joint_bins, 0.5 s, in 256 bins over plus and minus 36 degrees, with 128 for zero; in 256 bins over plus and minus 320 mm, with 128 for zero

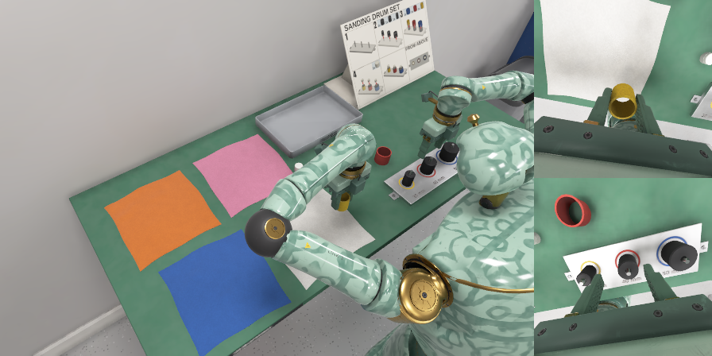R joints 131 55 -87 128 -110 121 -146, 432 -211 103, 1 0 -100, 0 -100 0, 63. L joints 137 42 -90 123 155 -115 120, 431 146 122, -1 0 -100, 0 -100 0, 36. Torso joints 131. Base. Camera 27 675 958, 53 -38 -76, -58 -82 0

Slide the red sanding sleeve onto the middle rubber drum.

121 84 117 69 118 119 115 157 128 128 128 128 128 128 128 74 128 128 128 128
